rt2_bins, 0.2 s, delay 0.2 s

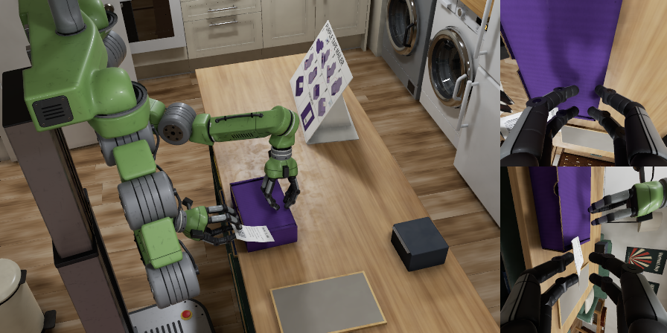R 303 -166 1002, 90 -7 -44, 43 -3 90, 20, tips 19 -21 146, 18 16 145, -18 16 145, -18 -16 145. L 468 -93 967, -14 -24 -96, 99 -7 -13, 23, tips 19 24 150, 18 -15 146, -18 -15 146, -18 15 146. Base. Camera 59 -1167 2112, 22 72 -66, 94 -33 -5

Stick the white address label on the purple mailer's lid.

0 128 128 128 128 128 128 233 128 130 129 128 126 128 128 126 128 128 129 128 130 146 142 128 124 127 219 127 116 125 128 128 128 128 128 128 128 128 128 128 128 128
